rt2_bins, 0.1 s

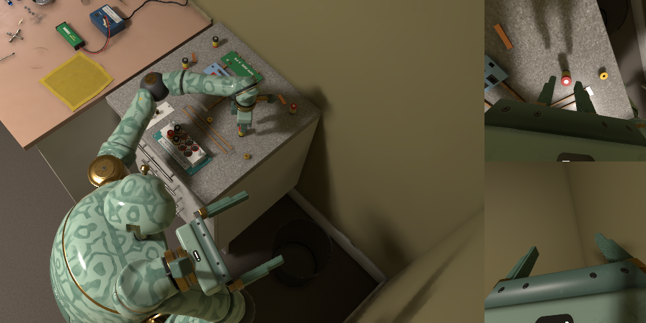R 349 -234 745, 99 3 10, 3 -100 -2, 110. L 613 309 69, 0 0 -100, -46 -89 0, 36. Base. Camera 187 -447 1508, 22 39 -89, 90 -43 4

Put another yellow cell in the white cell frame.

0 128 128 128 128 128 128 0 128 127 124 128 128 128 172 128 128 128
